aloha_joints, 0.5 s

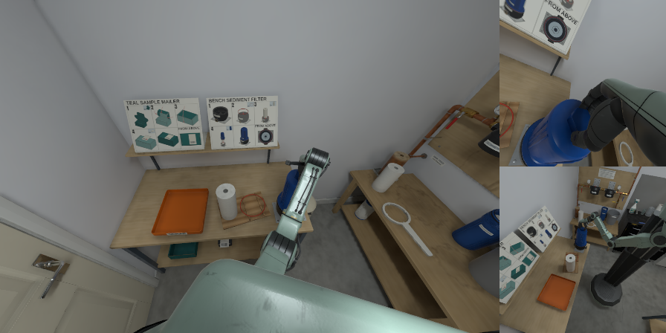R joints 104 38 84 8 -86 -11, -51 -692 374, -1 0 -100, -2 -100 0, 46, tips 19 23 148, 27 89 150, 5 88 149, -16 86 146. Torso joints 799. Base. Head -75 46. Camera 51 -75 1021, 19 -67 -72, -96 -27 0
[1.822, 0.657, 1.470, 0.133, -1.495, -0.199, 0.40, 0.019, 0.023, 0.148, 0.027, 0.089, 0.150, 0.005, 0.088, 0.149, -0.016, 0.086, 0.146, 0.799, 0.000, 0.000, 0.000, -1.301, 0.801]

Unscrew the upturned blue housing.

[1.922, 0.826, 1.144, 0.552, -1.604, -0.925, 0.27, 0.019, 0.031, 0.148, 0.027, 0.085, 0.150, 0.005, 0.086, 0.149, -0.016, 0.085, 0.146, 0.799, 0.000, 0.000, 0.000, -1.298, 0.802]
